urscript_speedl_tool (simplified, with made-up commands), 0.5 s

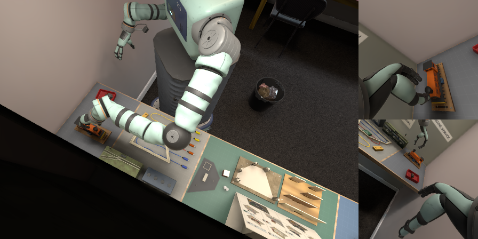R -231 809 727, 0 100 0, -65 0 -76, 81, tips 13 -10 103, 18 89 104, 3 90 105. L -329 809 316, 0 100 0, 100 0 9, 34, tips 13 -16 104, 17 -62 105, 3 -63 105. Base. Camera 932, 5 92 40, 100 -6 0

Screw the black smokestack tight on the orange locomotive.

right: speedl(in_tool([0.000, 0.000, 0.000, 0.00, 0.00, 0.00]), a=5)
right: rq_move(0)
right: set_thumb([0.000, 0.000, 0.000])
right: set_index([0.000, 0.000, 0.000])
right: set_middle([0.000, 0.000, 0.000])
left: speedl(in_tool([0.046, 0.141, -0.091, 0.00, 0.00, -0.86]), a=5)
left: rq_move(66)
left: set_thumb([-0.001, 0.016, 0.000])
left: set_index([-0.001, -0.015, 0.000])
left: set_middle([0.001, -0.017, 0.000])
set_base([0.000, 0.000, 0.000])
